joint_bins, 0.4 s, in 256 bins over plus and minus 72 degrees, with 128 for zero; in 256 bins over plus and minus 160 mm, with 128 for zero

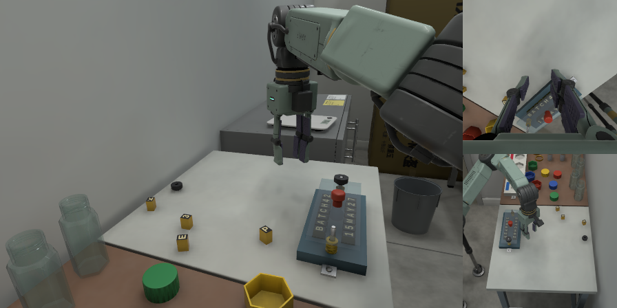R joints -79 113 67 116 59 97 -15, 599 84 110, 2 -2 -100, -49 -87 1, 41. Torso joints 475. Base. Camera 319 585 332, 62 -70 -36, -76 -65 -5

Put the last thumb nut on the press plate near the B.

147 128 146 91 142 128 61 86 128 128 128 128
